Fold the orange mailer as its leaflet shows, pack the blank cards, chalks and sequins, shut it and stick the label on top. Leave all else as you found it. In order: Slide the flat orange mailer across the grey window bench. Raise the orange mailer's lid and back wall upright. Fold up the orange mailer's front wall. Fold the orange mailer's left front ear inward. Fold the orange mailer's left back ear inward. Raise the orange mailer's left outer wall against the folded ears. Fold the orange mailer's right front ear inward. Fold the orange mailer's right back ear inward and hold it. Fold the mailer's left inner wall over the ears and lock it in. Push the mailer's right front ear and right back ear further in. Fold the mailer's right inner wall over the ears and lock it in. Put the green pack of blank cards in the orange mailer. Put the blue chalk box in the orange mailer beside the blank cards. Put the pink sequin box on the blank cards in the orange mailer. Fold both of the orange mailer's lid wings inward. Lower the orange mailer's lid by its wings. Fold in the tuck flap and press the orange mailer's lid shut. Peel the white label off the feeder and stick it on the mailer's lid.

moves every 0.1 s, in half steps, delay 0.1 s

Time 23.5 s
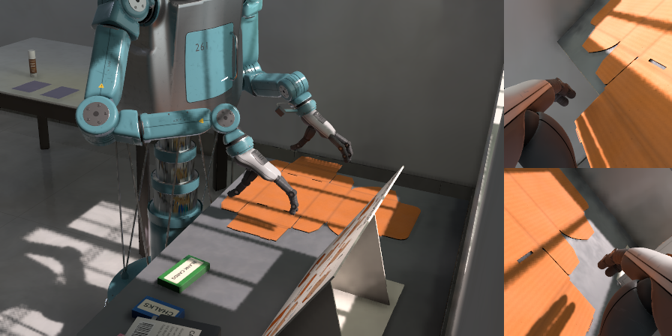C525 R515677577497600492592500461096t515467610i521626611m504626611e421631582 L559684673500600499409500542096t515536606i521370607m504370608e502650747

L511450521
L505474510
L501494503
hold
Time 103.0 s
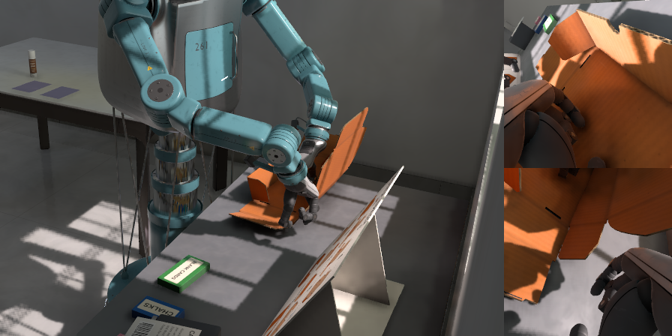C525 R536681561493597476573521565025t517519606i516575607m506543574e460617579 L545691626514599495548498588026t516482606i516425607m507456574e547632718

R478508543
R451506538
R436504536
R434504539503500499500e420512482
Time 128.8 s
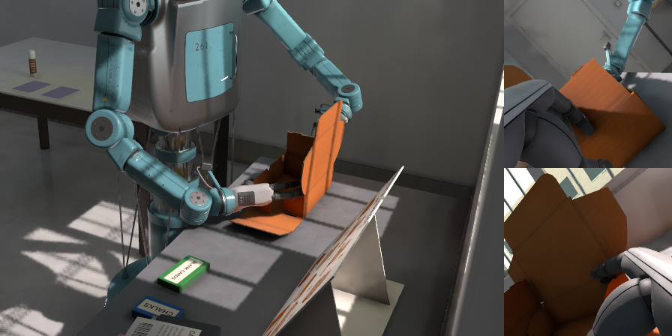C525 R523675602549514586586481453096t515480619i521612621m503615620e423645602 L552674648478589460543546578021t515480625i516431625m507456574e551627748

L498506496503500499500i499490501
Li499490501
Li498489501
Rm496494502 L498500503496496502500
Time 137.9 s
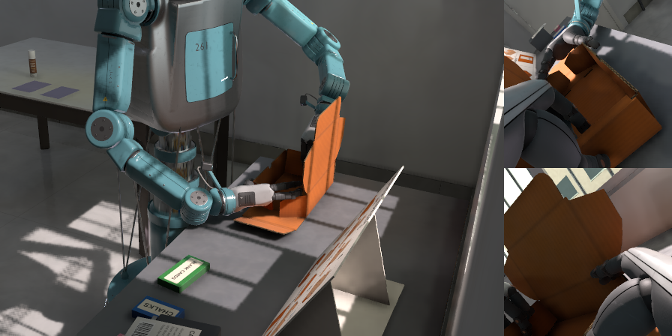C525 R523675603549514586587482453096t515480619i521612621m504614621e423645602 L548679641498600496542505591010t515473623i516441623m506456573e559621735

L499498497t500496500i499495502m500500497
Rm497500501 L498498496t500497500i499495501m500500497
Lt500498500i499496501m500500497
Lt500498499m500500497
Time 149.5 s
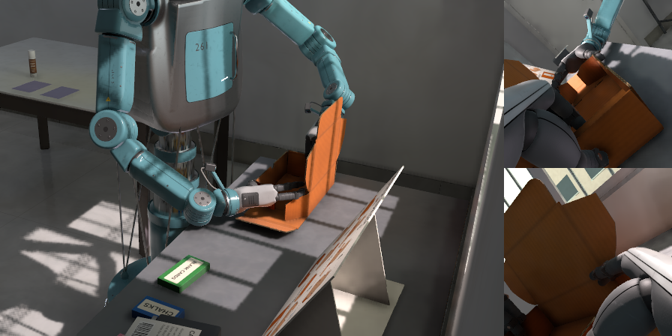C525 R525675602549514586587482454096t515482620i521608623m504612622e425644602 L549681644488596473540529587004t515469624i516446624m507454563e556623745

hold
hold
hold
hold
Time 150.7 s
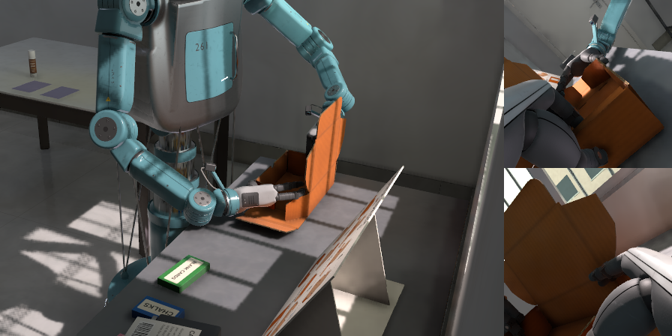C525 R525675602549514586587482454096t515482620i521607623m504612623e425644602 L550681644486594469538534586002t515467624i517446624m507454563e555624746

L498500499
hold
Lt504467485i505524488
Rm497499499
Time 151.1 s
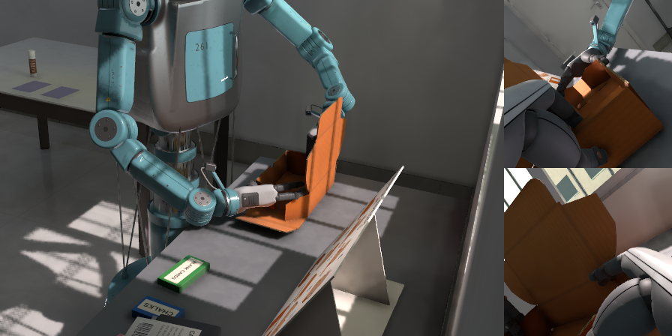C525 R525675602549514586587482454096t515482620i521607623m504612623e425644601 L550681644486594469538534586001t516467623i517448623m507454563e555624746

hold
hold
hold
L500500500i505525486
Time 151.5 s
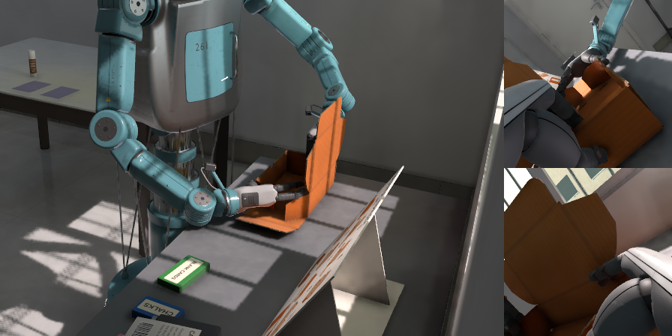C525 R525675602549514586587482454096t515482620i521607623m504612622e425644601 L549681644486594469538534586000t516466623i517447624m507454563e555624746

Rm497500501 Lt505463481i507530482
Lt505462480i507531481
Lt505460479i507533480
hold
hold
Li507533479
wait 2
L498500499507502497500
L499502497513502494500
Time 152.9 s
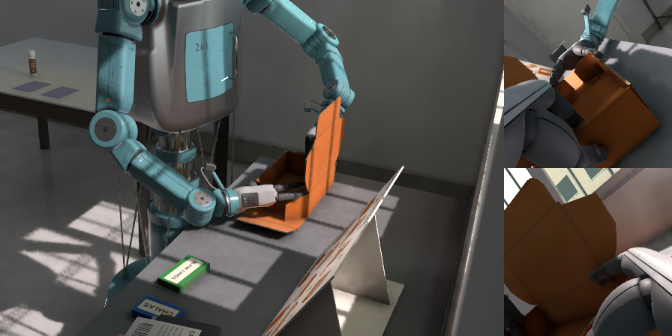C525 R525675602549514586587482454096t515482620i521607623m504611622e425645602 L549681644492598482540520589000t516465624i517447625m507455562e560619742

Rt501500500 L499504495519500493500
L499506497517500492500
Rm497500500 L499506497512500496500
Rt499500500
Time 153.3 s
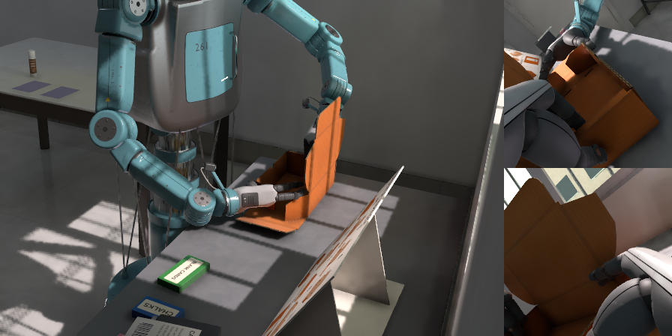C525 R525675602549514586587482453096t516482620i521608623m504611622e425645602 L549681644497600492540508591000t516465624i517448624m507455561e561618738

Rt499500500i501504498
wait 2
L501504503t504466484i505526485
L501502503t503472488i504521490
Lt503476491i503518492
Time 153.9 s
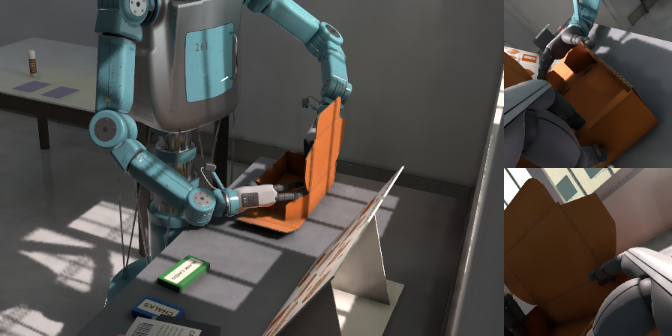C525 R525675602549514586587482453096t515482620i521607623m504612622e425645602 L549681644496600493540508591000t515466624i517448624m507455561e561617737

L501504503t503478492i503515494
Rm497500500 L499508502t502480493i502514494
L499512502t501482493i500513494
L499514502t501483494i499512495
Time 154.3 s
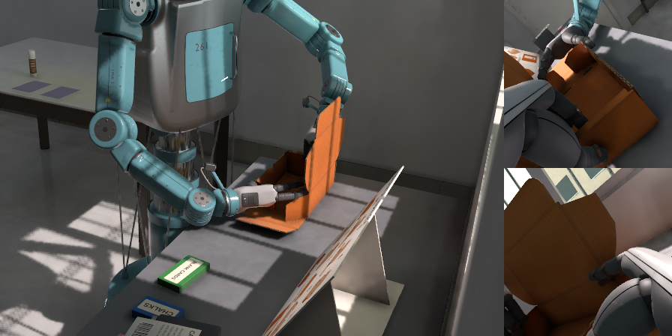C525 R525675602549514586587482453096t515482620i521607623m504612622e425645602 L549681644497600493540508591000t516466624i517447625m507455561e561618737

L499516502i502510496
L501518503t502484495
Li501509497
L500520504t501484495
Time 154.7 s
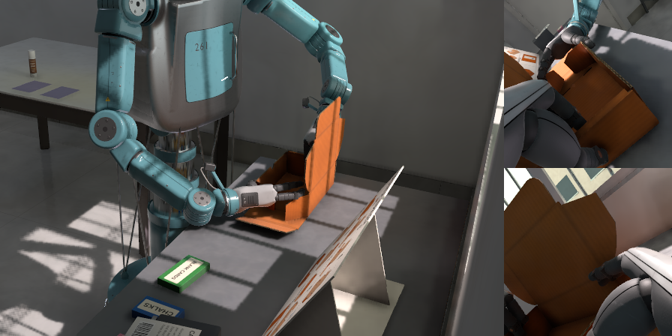C525 R525675602549514586587482454096t515482620i521607623m504612622e425645602 L549681644497600493541508591001t516467624i517447625m507455561e561618737

Li501508497
Rm498500500 Lt501485495i502511495
hold
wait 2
L500518504503500499500t500493498i501505498m500500501
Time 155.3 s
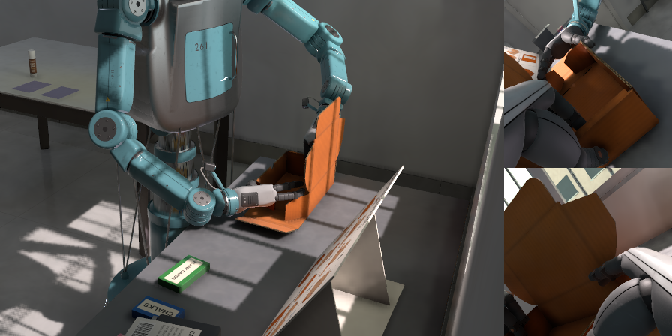C525 R525675602549514586587482454096t515482620i521607623m504612622e425645602 L549681644497600493541508591001t516467624i517448624m507454560e561618737

Lt500499500i500500501
Lt500501500i500499500
L500518504t500501500i500499500
Lt500502499i500498499
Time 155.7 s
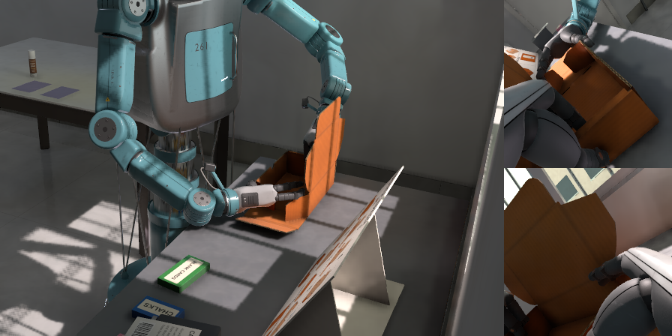C525 R525675602549514586587482453096t515482620i521607623m504612622e425645602 L549682644498600493541507591004t516469625i517446625m507454559e561618737

Lt500502500i499496500
Lt500504500i499495500
Lt500503500m500501503
Lt500501500
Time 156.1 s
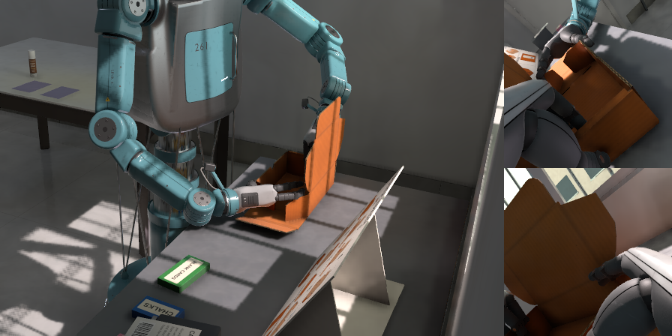C525 R525675602549514586587482454096t515482620i521607623m504612622e425645602 L549682644498600493541507591009t516472625i516441625m507454559e561618737

Rm498499500 Lt500499500m500501504
Lt500498500
hold
L500512504m500500505
L500508504
L500502504
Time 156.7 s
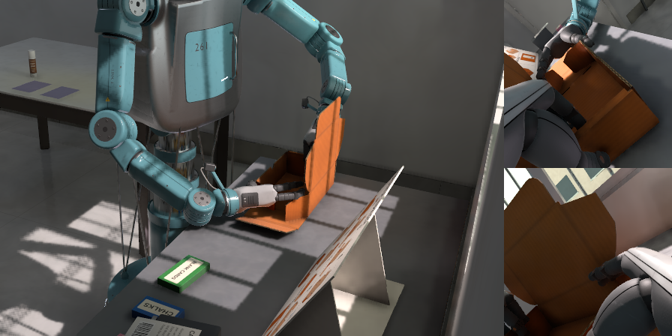C525 R525675602549514586587482454096t515482620i521608623m504611622e425645601 L549681644498600493541507591008t516471624i516440625m507454561e561618737

L500496504m499500504
L499492502
Rm497500500 L500488500
L501488498i500499500m500501500
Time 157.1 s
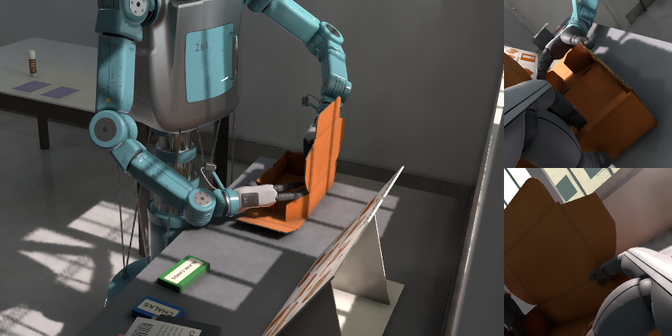C525 R525675602549514586587482453096t515482620i521608623m504611622e425645602 L549680644497600494541507591008t516471624i516440625m506455564e562617738

Li500498500m500500502
Lt499499500i499497500m500503505
Lm500501504
hold
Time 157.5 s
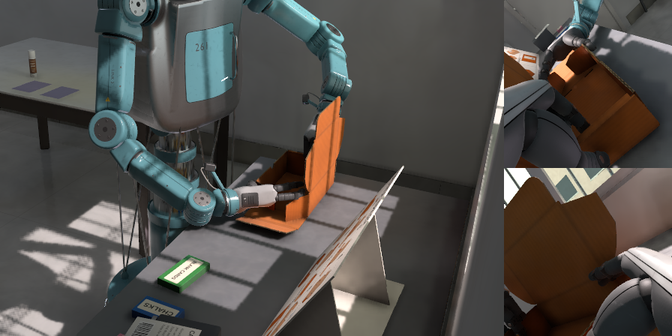C525 R525675602549514586587482453096t515482620i521608623m504612622e425645602 L549679644497600494541507591008t515470624i515437625m506457568e562617738

Lm500501504
hold
L499502502
Lm500499502
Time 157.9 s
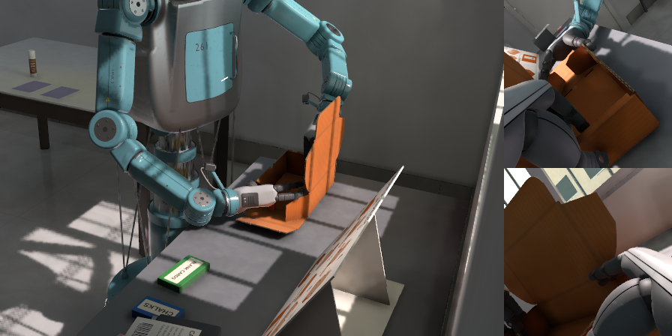C525 R525675602549514586587482453096t515482620i521608623m504612622e425645602 L549679644497600494541507591007t515470624i515437625m506458572e562617738

hold
hold
Rm498500500 L501460498t500506500i500494501m500499501
Ri500504498 L495424490504498498500
L476436459502488492500t500505500i500495500
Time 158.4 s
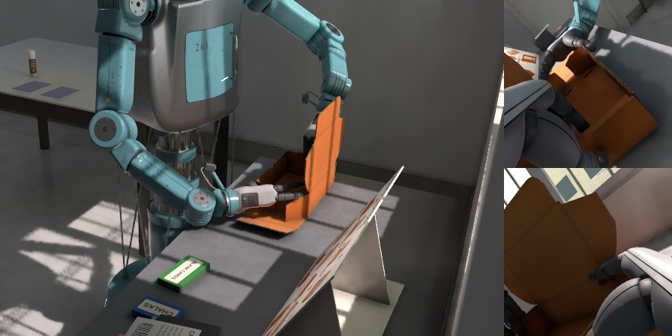C525 R525675602549514586587482453096t515482620i521608623m504612622e425645602 L549674644497600494540507591012t515473625i515434625m506457574e564614738

Rm498500501 L455478431501476491500
L453522427498476492500
L464554443498482492500
L480580471499490495500
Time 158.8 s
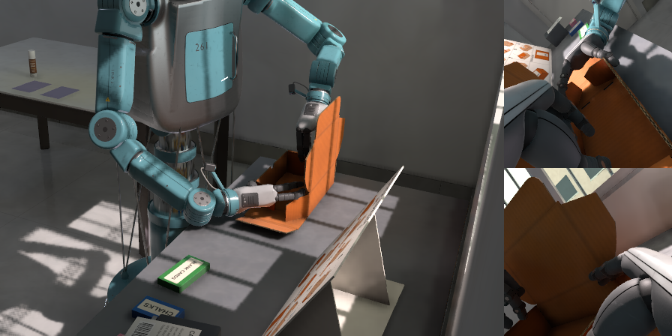C525 R525675602549514586587482453096t515482620i521608623m504612623e425645602 L541671632504600495528504596017t515476624i515431625m506456574e560620727

L492588490e473532486
L500574500
Rm497499500 L502550501500500500500
L500526500
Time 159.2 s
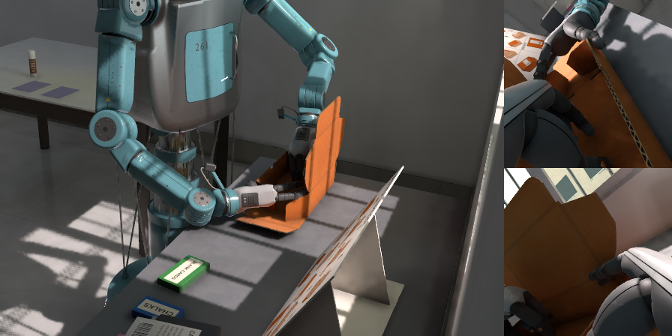C525 R525675602549514586587482453096t515482620i521608623m504612623e425644602 L540686629506600494525504597018t515476624i515431625m506456574e556625724

Rm497499499
Lt501499500
hold
hold
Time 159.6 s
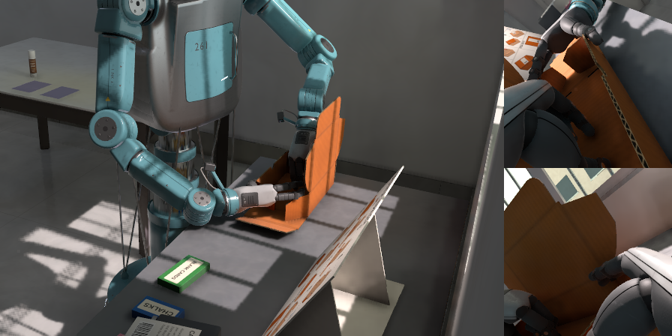C525 R525675602549514586587482453096t515482620i521608623m504612622e425644602 L540686629506600495525503597019t515477624i515431625m506456574e556625724

Rm498500500 Lt501498500
R494498491502496501500
R479486480500488500500
R474478458497488505500
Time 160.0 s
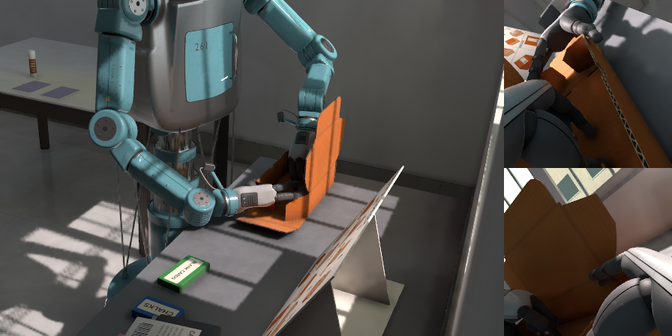C525 R523674601546514588588482457096t515482620i521608623m502611622e425644600 L540687629506600495525503597018t515477624i515431625m506456574e556625724

R479478434493494519500m501500500
R487484417490500529500m502500500 Lt502497501
R490488412489502533500
R493492430491502527500e496458446
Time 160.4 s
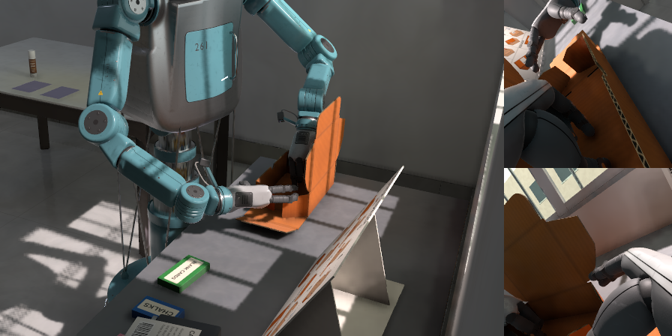C525 R519671586540527587591495459096t515482620i521608623m504612622e421636588 L540686629506600495525503597018t515477625i515431625m506456574e556624724

R497496463 L500520504
hold
hold
Lt501497500
hold
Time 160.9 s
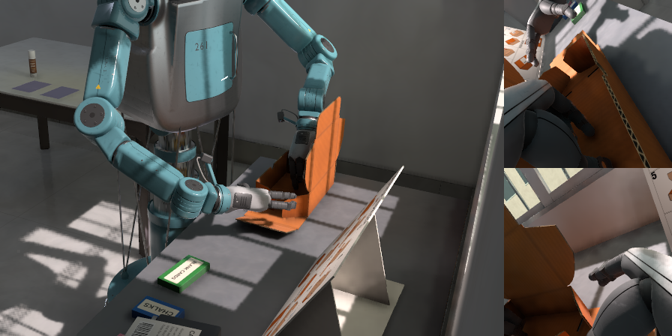C525 R518671581539531587591500459096t515482620i521608623m504612622e421633584 L540686629506600495525503597018t515477625i515431625m506456574e556624724

hold
R502502501 Lt501497499
hold
R502500501
hold
Lt502496500
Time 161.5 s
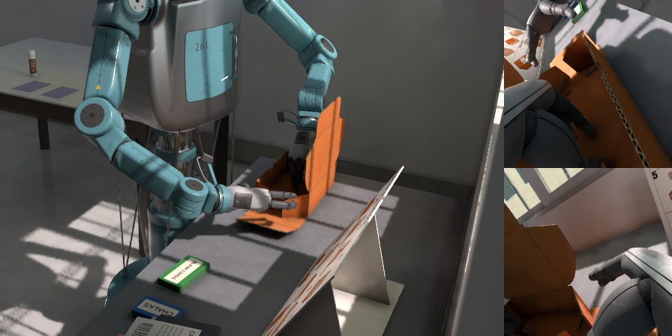C525 R518671581539531587591500459096t515482620i521608623m504612622e421633584 L540687629506600495525503597018t515477624i515431625m506456574e556624724

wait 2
Ri499503498m500493501
Rt500502501i497501499m500472498
Rt500504503i495499500m501442477
Rt501505503i496499500m502444461
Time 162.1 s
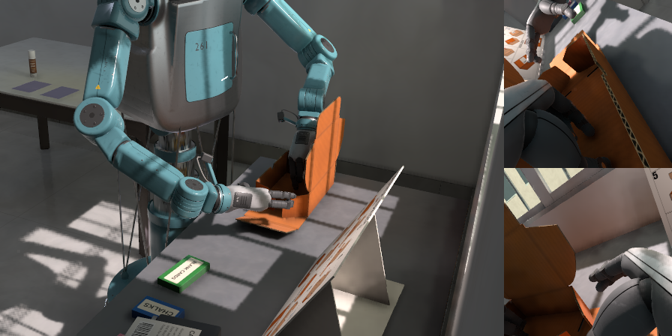C525 R518671581539531587591500459093t515484621i518605624m504577617e421633584 L540687629506600495525503597018t515477624i515431625m506456574e556624724

Rt500504502m502467458 Lt502496501
Rm501490479
Rm500497493
Rm500499495
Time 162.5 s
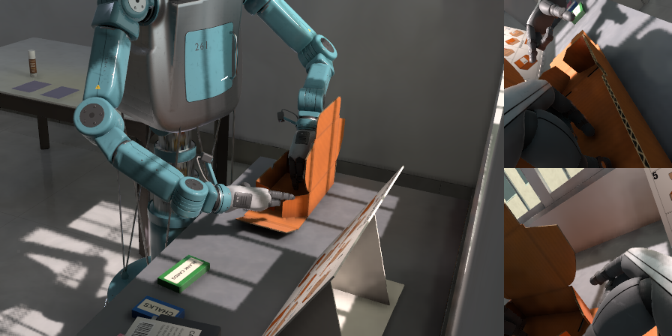C525 R518671581539531587591500459072t515488623i516604624m506544579e421633584 L540686629506600495525503597018t515476625i515431625m506456574e556624724

R503504499t500503501i499496501
R508512502495500504500t500508501i499491501
R514522508489500507500t500511501i500488500
R516524512484500507500t500512500i500493499 Lt502496499
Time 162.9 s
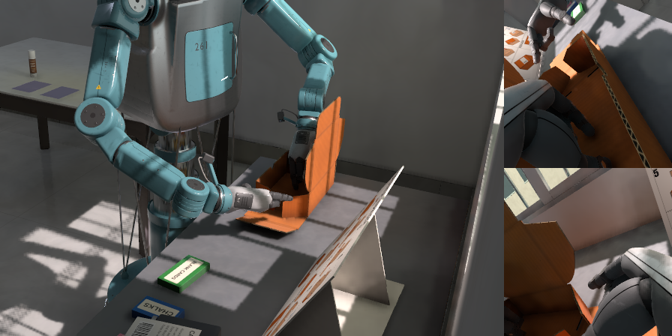C525 R519673582538535585591500459058t515496624i515593627m506544574e422633584 L540686629506600495525503597018t515476625i515431625m506456574e556624724

R517524515484500507500t500512500i500496498
R516522517487500506500t500512500i500494499
R516520517490500505500t500513500i500489500 Lt501496499
R515514521493500503500t500505500i500494500
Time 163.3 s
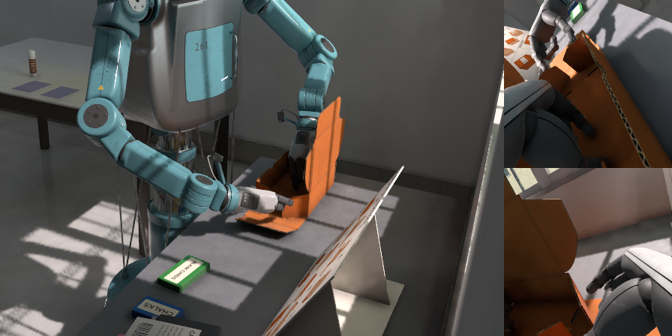C525 R522678586536545582591500459038t515511624i515584625m506544574e423633585 L540686629506600495525503597018t515476624i515431625m506456574e556624724

R514508523495500501500t501518498i501482498m500500498
R512504523t500501500i500497500m501500500
R513502524t500503500i500495500
R512502526t500495501i500505501m500500501
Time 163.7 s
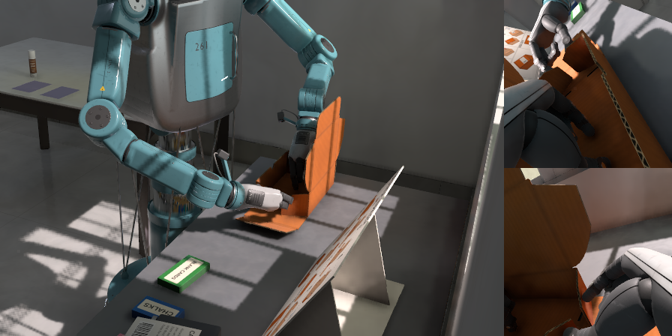C525 R525679591536547580591500459026t515518624i515575625m507544574e423634586 L540687629506600495525503597018t515476624i515431625m506456574e556624724

R512500526t500498500i500503500 Lt502496500
R512502526t500498500i500504500
R514502527t500498500
R514502527 Lt502495501
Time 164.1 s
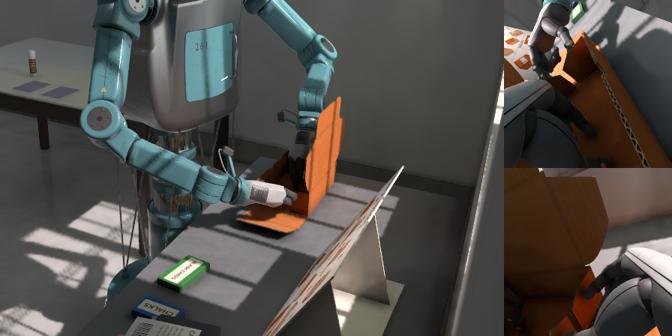C525 R528679596536547580591500459030t515516624i515578625m506544574e423635587 L540687629506600495525503597018t515477624i515431625m506456574e556624724

R512500523e504498498
R508500514
hold
R502502501
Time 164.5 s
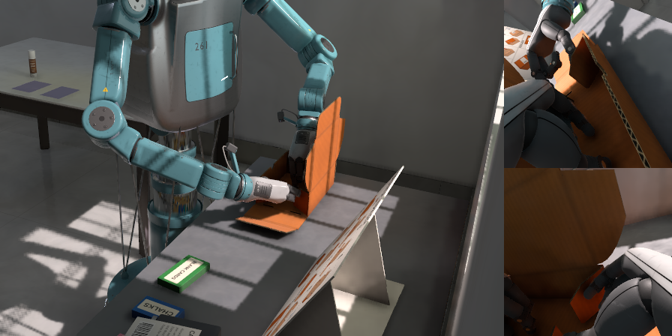C525 R529678599536547580591500459031t515515624i515578625m506544574e424635587 L540686629506600495525503597018t515476625i515431625m506456574e556624724

hold
Rt501500500
Lt502496499
R502502501t501494500i499507500
R504502505t501486500i499514500
